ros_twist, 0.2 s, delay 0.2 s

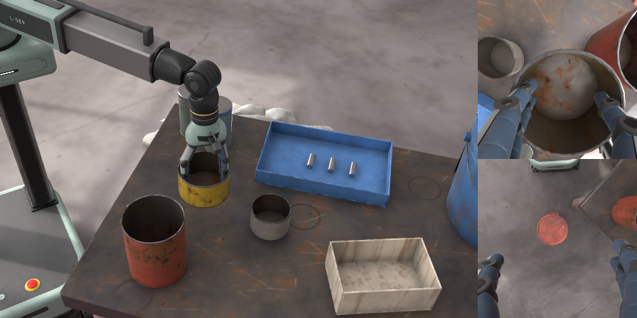R 650 1 1153, 0 0 -100, 0 100 0, 126, tips 0 -75 146, 12 74 147, -12 74 147. L 600 505 922, 11 -2 -99, -18 -98 0, 75, tips 0 56 151, 12 -34 157, -12 -37 157. Camera 1403 112 1813, -62 37 -69, 49 87 3

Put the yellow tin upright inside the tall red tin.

right_twist: {linear: {x: 0.000, y: 0.000, z: 0.000}, angular: {x: 0.00, y: 0.00, z: 0.00}}
right_gripper: {position: 0.126}
right_thumb: {thumb_x: 0.000, thumb_y: 0.000, thumb_z: 0.000}
right_index: {index_x: 0.000, index_y: 0.000, index_z: 0.000}
right_middle: {middle_x: 0.000, middle_y: 0.000, middle_z: 0.000}
left_twist: {linear: {x: 0.100, y: -0.089, z: 0.033}, angular: {x: -0.03, y: -0.04, z: 0.05}}
left_gripper: {position: 0.111}
left_thumb: {thumb_x: 0.000, thumb_y: 0.000, thumb_z: 0.000}
left_index: {index_x: 0.000, index_y: 0.000, index_z: 0.000}
left_middle: {middle_x: 0.000, middle_y: 0.000, middle_z: 0.000}
